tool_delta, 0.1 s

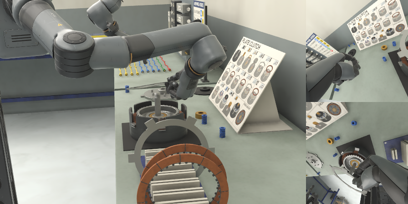R 45 298 1170, -59 5 81, 3 100 -4, 0, tips 17 39 123, 24 53 124, 6 52 124, -14 43 56. L -103 289 1464, 0 100 0, -86 0 -52, 0, tips 35 -78 95, 30 -110 121, 6 -40 65, -13 -38 59. Base. Camera 493, -1 29 96, 100 4 0

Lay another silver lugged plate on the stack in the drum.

R501520502498500496500t506537479i498480490m500483489r500500500 L500500500t500500500i500500500m500500500r500500500
